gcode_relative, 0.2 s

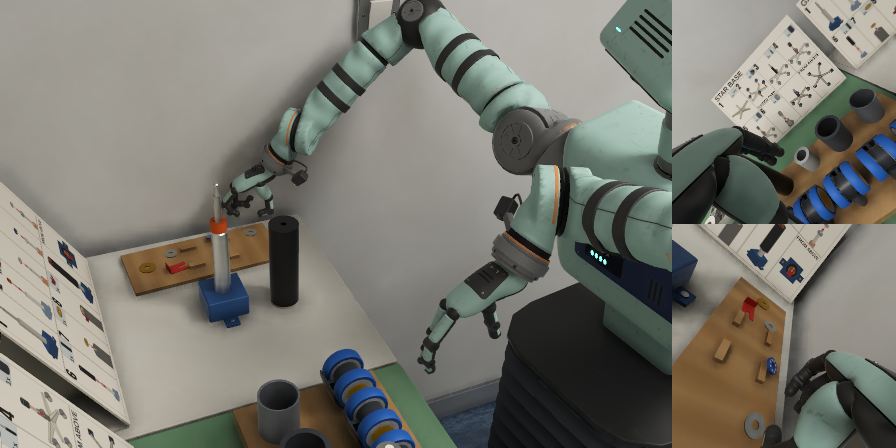R 388 -626 46, 0 0 -100, 89 -45 0, 20, tips 13 17 90, 14 62 92, 5 37 62. L 405 20 255, 0 0 -100, -100 0 0, 81, tips 13 10 103, 18 -89 104, 3 -89 105. Base. Camera 877 517 873, -42 -71 -56, -87 50 3

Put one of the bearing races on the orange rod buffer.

T1 G91 G1 X-0.2 Y-0.1 Z-17.7 A0.0 B0.0 C0.0 S20.0
